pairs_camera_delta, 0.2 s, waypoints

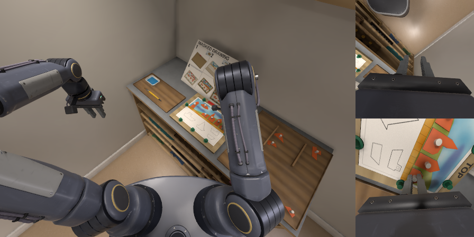R 272 48 851, 0 56 83, 25 -80 54, 11. L -336 -16 608, 0 56 83, -100 0 -1, 30. Base. Head 0 56. Camera 767, 0 -56 -83

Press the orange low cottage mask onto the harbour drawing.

R: position x=+0 y=+1 z=+1 rotation rx=-0.1 ry=+0.0 rz=+0.0 grip=+15 | L: position x=+0 y=+0 z=+0 | base forward=+0 left=+0 turn_left=+0.0 | head pan=+0.1 tilt=+0.0
